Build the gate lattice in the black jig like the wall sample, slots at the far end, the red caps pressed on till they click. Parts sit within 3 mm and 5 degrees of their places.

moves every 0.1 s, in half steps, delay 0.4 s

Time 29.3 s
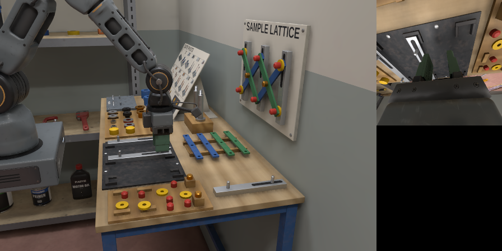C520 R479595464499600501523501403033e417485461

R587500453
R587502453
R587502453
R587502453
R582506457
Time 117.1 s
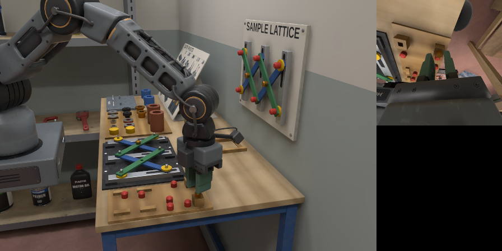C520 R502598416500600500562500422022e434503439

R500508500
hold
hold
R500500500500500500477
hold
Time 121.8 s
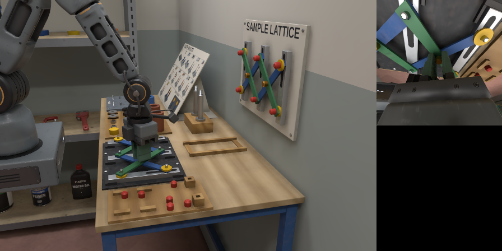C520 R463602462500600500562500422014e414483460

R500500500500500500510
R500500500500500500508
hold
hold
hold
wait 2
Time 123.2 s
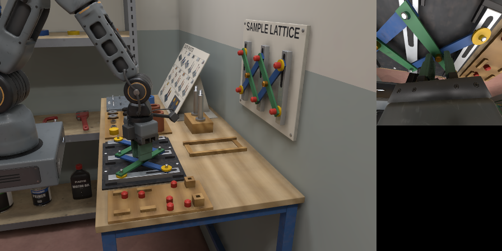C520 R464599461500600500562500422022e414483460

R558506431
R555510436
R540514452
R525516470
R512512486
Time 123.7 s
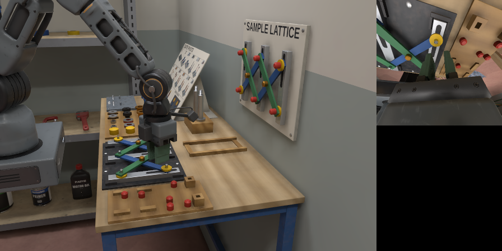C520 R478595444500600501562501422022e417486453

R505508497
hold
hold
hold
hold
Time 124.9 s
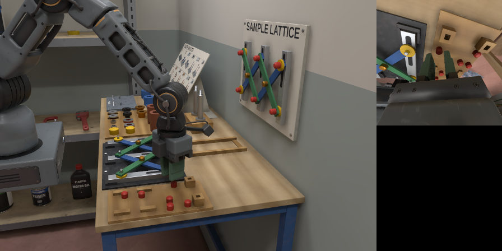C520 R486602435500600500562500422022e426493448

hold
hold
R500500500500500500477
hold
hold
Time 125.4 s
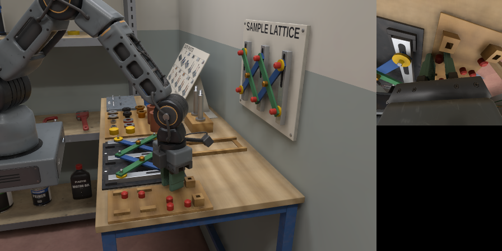C520 R486608435500600500562500422022e430496447

hold
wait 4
R500474500
R499448504
R491444529
R485454556500500500500
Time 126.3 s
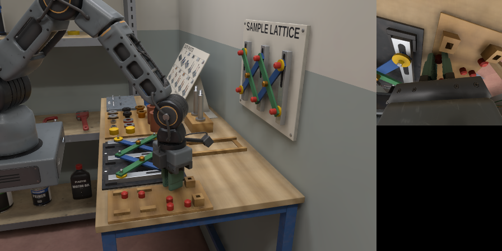C520 R486608435500600500562500422015e430497447

R481472578
R477490589
R475500593
R474500595
R474500595
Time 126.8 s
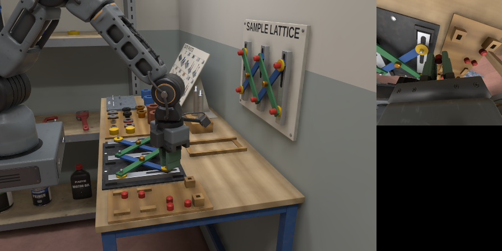C520 R484596444501600500562500422015e423490451

R476500595
R475500593
R475500593
R474500595
R476502595
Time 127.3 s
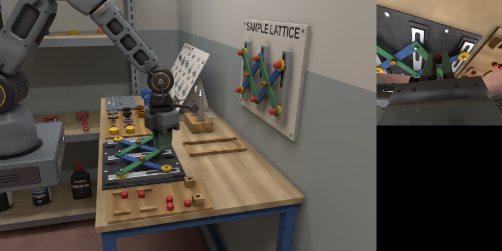C520 R477596470500600500562500422015e418486462

R477504589
R478506582
R484508562
R489510541
R494508521
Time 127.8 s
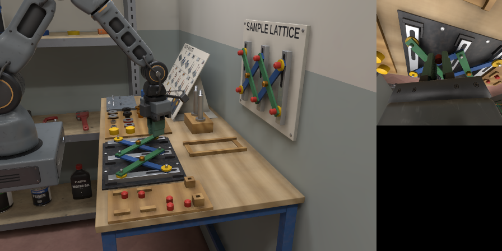C520 R470596496500600500562500422015e415486474

R499506506
hold
hold
R500500500
hold
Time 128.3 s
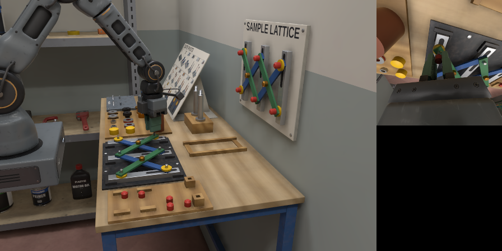C520 R466598509500600500562500422015e415487481

hold
R500504500
R500508500
R500512500
R500514500
R500512500
R500510500
R500508500
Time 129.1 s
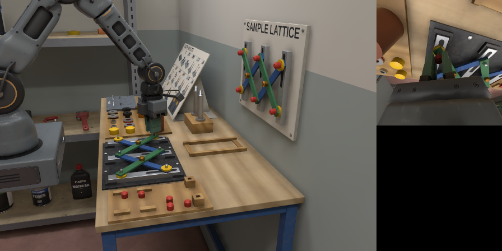C520 R467599509500600500562500422015e416488481

hold
hold
R500500500
hold
hold
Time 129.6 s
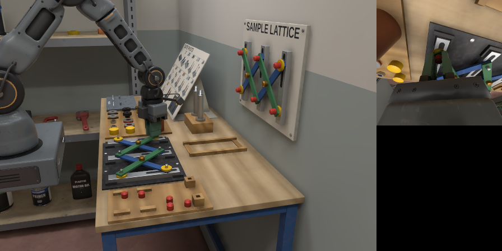C520 R467602509500600500562500422015e417489482

hold
R500500500500500500510
R500500500500500500508
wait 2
R502494500
R504480503
R504472503
hold
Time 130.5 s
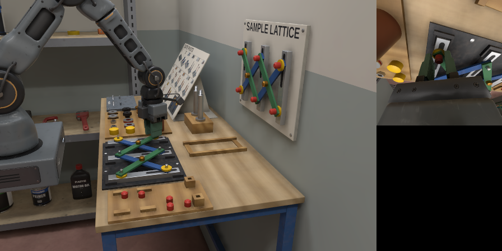C520 R467602509500600500562500422025e417489482

R502496500
R502500500500500500477
R500500500
hold
hold
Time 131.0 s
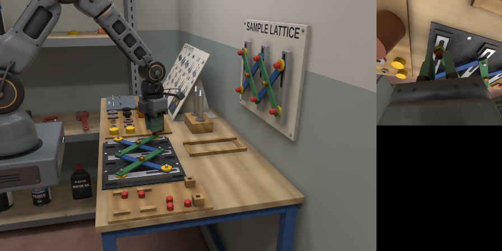C520 R467598509500600500562500422023e415488481

hold
hold
hold
hold
hold
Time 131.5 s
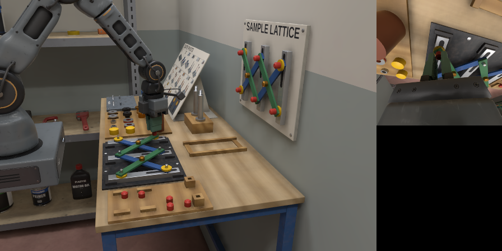C520 R467598509500600500562500422008e415488481

R500508500
R500516500
R500520500
R500526500
R500526500
R500526500
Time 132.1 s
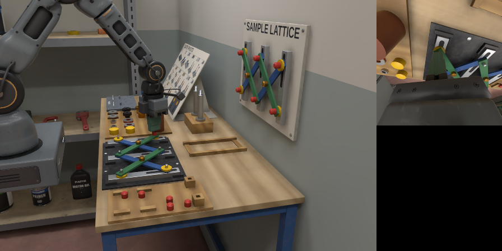C520 R467599509500600500562500422000e416488481

hold
hold
R500500498
R502478488
R511468455
R517472422500498500524
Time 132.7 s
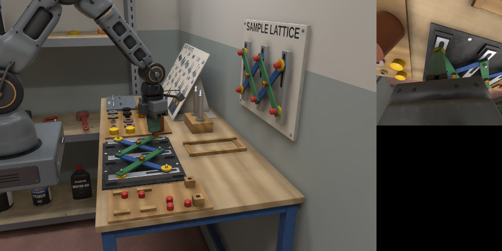C520 R467599509501600501562500422000e416489481

R522486406500494500500
R522496404500494500500
R522498404500494500500
R522500402498494500500
R523500400498494500500
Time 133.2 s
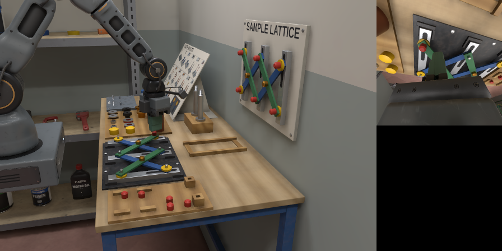C520 R470594497500600501563500422000e414486476

R522500402498494500500
R522500402500494500500
R522500402500494500500
R522500402498494500500
R522500404498494500500
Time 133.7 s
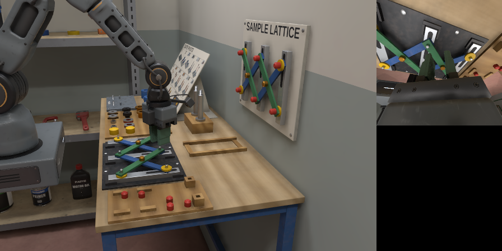C520 R476594470500600501568500426024e416485464

R522502404498494500500
R522502404498494500500
R521508408500496500500
R518514416500496500500
R514520439
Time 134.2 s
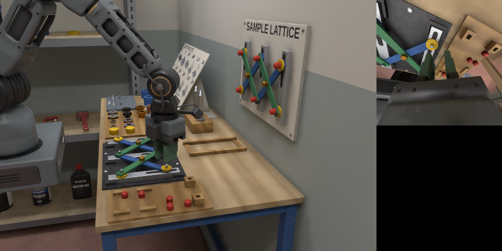C520 R482594443500600501572500430024e420487453

R510520463
R505516483
R501510496
hold
hold
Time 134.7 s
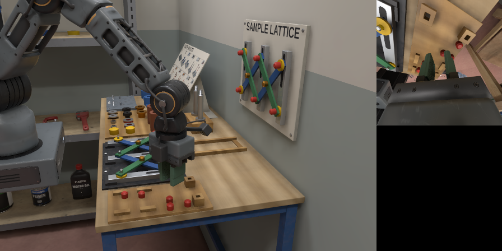C520 R487597421500600501574501433024e425493442

hold
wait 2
R500520500
R500538500
R500538500
R500528500
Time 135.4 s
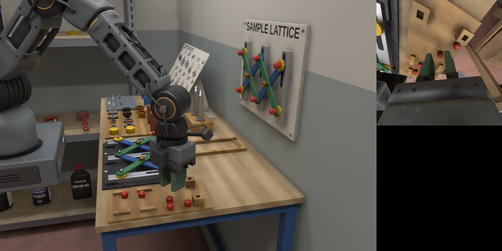C520 R487599420500600500574500433024e426495441

R500518500
R500510500
hold
hold
R500500500500498500476
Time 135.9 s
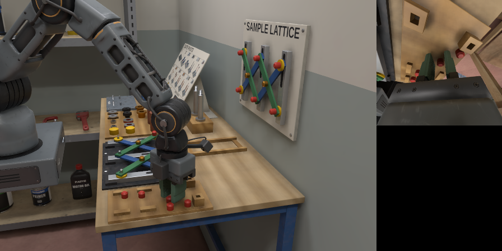C520 R487607420500600500574500433024e429498440

hold
R500500500500500500500
hold
hold
hold
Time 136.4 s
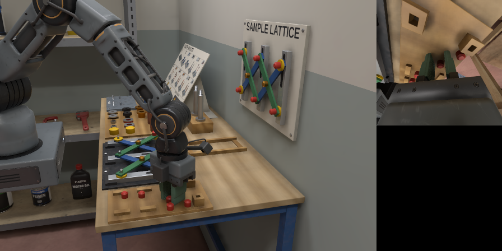C520 R487608420500600500575500434024e430499440

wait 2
R500472500
R497444504
R484436526
R471446554
R459468578
R451490591
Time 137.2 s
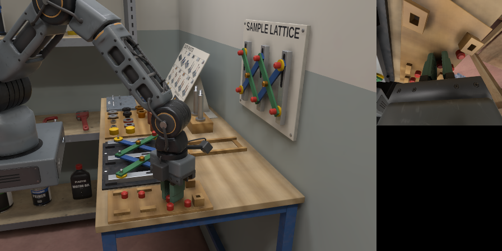C520 R487606420500600500575500433015e429498440

R448500595
R446500594
R446500594
R446502596
R448502597
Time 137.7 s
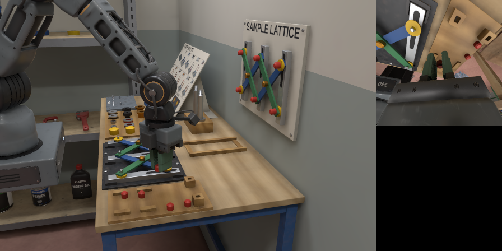C520 R478594436500600500575500433015e418486449

R448500595
R446500594
R446500596
R448502597
R448502597
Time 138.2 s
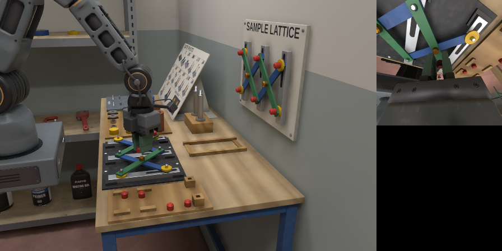C520 R463594463500600500575499433015e408480460

R450506593
R454510584
R465514563
R477516543
R490514523
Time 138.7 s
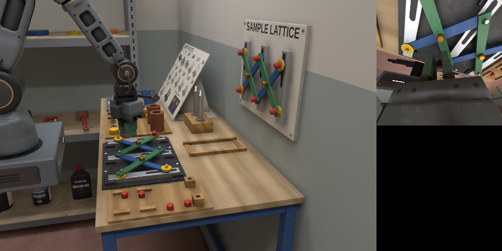C520 R448595489500600500575500433015e401478470

R499508508
hold
hold
hold
hold
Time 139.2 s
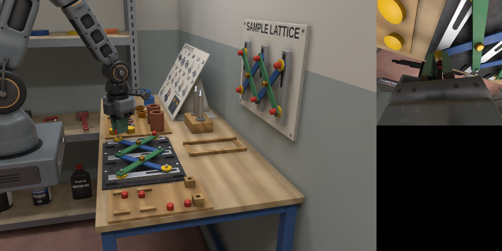C520 R440598504500600500575500433015e400479477

hold
R500504500
R502510500
R502512500
R500512500
R500512500
R500514500
hold
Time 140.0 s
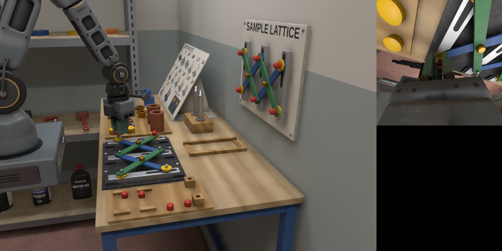C520 R440599504500600500575500433015e401480477

hold
hold
R500502500500500500510
R500502500500500500508
hold
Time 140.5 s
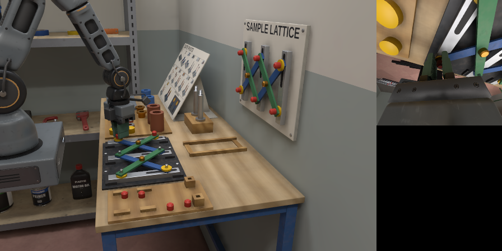C520 R440602504500600500575500433015e403481479

hold
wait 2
R495490495
R488476486
R488474486
R493488493
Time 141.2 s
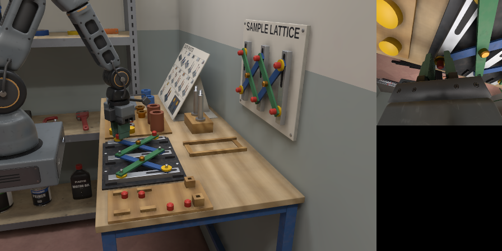C520 R440603504500600500575500433023e404481479

hold
hold
R500498500500500500477
hold
hold
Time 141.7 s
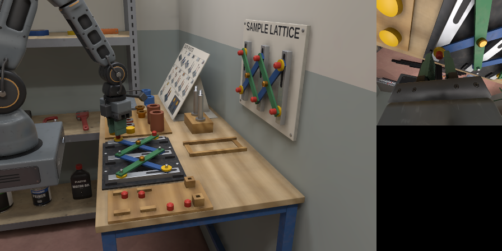C520 R438598502500600500575500433023e399478476

hold
hold
hold
hold
hold
R500506500
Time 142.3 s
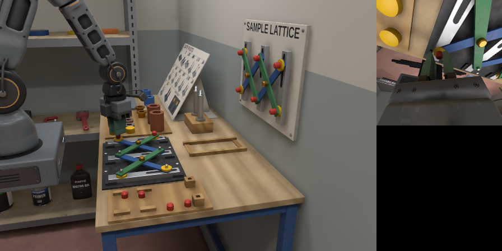C520 R438598502500600500575500433014e399478476

R500512500
R500516500
R500520498
R500522498
hold
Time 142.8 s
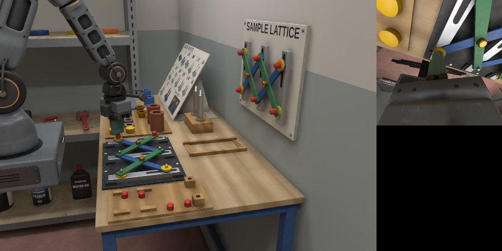C520 R438599502500600500575500433000e400479476

hold
R503496496
R508476487498502500500
R523468457500504500500
R536476427500504500524
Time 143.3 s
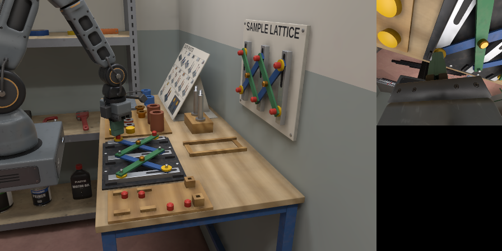C520 R438600502500600501575500433000e400479476

R547488412500506500500
R547496410500506500500
R545498412500506500500
R547500410498508500500
R547500410498508500500
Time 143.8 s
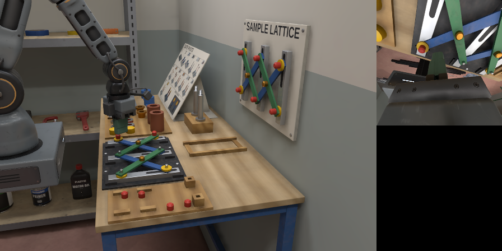C520 R444594491500600500573500431000e398477470

R547500410498508500500
R545500410498510500500
R547500410498510500500
R547500410498508500500
R547500410498508498500
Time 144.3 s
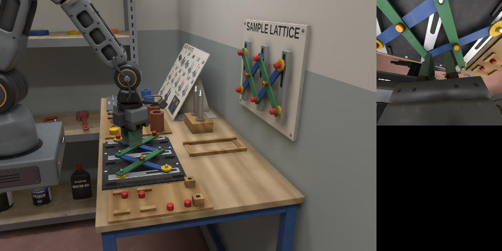C520 R457594466500600501568501426024e403478462

R547500412500508500500
R547500410500508500500
R547500410498508500500
R547502412498508500500
R546508416498506500500
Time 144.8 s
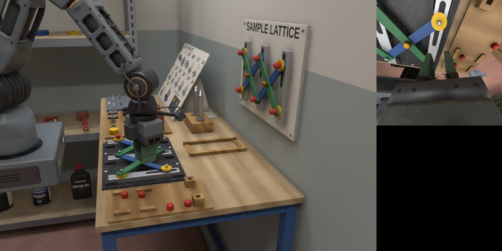C520 R470594441500600500561500421024e412482453

R541514424500504500500
R529518444500504498500
R518520464
R509516485
R503510496
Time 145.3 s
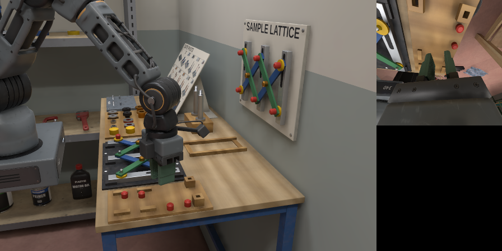C520 R482595418500600500556501417024e421490442

hold
hold
hold
hold
hold
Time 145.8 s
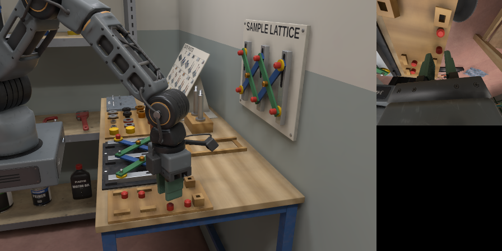C520 R486599411500600501555500416024e426496436

R500520500
R500538500500500502500
R500538500
R500528500
R500518500
R500510500
hold
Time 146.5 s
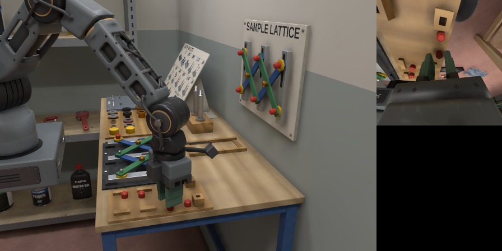C520 R486604411500600500555501416024e427498436

R500500500
R500500500500500500476
hold
hold
hold
hold
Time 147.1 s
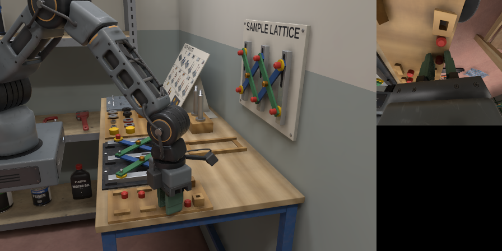C520 R486608411500600500555500416024e429500435

hold
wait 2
R500472500
R499446504
R495438530
R490446559500500500500
